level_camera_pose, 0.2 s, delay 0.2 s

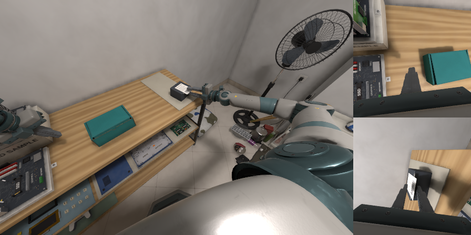R 92 521 678, -75 26 61, 20 97 -17, 32. L -554 471 287, -2 94 33, 74 -21 64, 0. Base. Head -24 50. Camera 608, 0 77 64, 100 0 0
R523630419425526561520597483032 L362618322498594533574479564000 B500500500 E500500

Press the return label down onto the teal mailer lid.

R523630419425526561520597483000
